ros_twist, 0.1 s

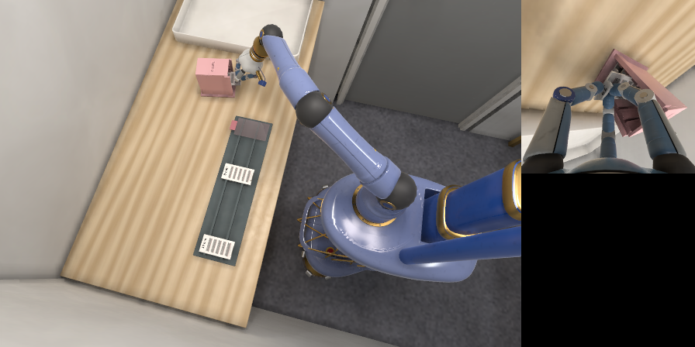R 635 -368 80, 47 6 -88, 87 18 47, 7, tips 0 -16 146, 8 5 146, -8 5 146. Base. Camera 370 314 1106, 9 -30 -95, -97 -24 -1

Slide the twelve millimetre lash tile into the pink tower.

twist: {linear: {x: 0.000, y: 0.000, z: 0.000}, angular: {x: 0.00, y: 0.00, z: 0.00}}
gripper: {position: 0.020}
thumb: {thumb_x: 0.000, thumb_y: 0.000, thumb_z: 0.000}
index: {index_x: 0.000, index_y: 0.000, index_z: 0.000}
middle: {middle_x: -0.010, middle_y: 0.007, middle_z: 0.002}
cmd_vel: {linear: {x: 0.000, y: 0.000}, angular: {z: 0.00}}
